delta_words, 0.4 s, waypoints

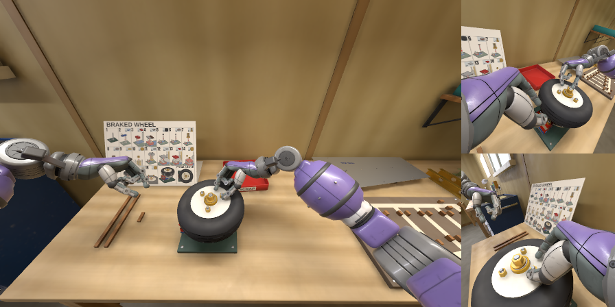R -31 367 331, -59 69 -41, -63 -8 77, 15, tips 17 25 125, 15 66 125, 6 43 74, -10 40 66. L -247 312 290, 67 67 -32, -43 0 -90, 9, tips 15 -30 125, 15 -64 125, 6 -44 74, -10 -40 66. Base. Head 0 34. Camera 1359, 0 56 83, 100 0 0

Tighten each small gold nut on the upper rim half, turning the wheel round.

R left 4 down 1 away 2 ccw 4 close 6t497505499i500500500m500500500r500500499 L right 0 tipaway 0 close 1t500501500i500500500m500500500r500500500 B500500500
